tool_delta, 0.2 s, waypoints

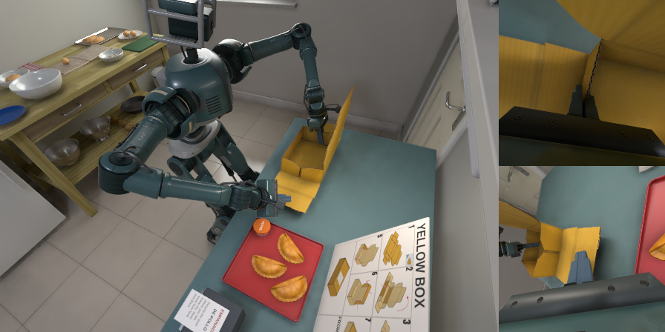R 73 676 478, 68 63 38, -4 55 -83, 0. L 262 736 821, 21 95 -22, -48 -10 -87, 2. Base. Camera 755, -5 73 68, 100 7 0

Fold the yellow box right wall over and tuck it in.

R480546497474490533501 L497499510500499500498 B500500500
